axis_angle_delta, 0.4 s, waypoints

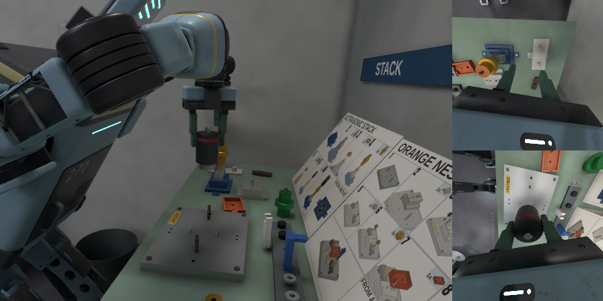R 439 -84 243, 1 0 -100, 95 32 0, 53. L 439 367 215, -1 0 -100, 27 96 -1, 48. Base. Camera 500 -738 393, -3 97 -25, 100 4 5

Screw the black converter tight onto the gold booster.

right position: -0.2 10.6 2.1; rotation: 0.00 0.01 1.00 19.9; gripper: 4.3
left position: 0.0 0.0 0.0; rotation: -0.92 -0.39 -0.07 0.1
base: 0.0 0.0 0.1
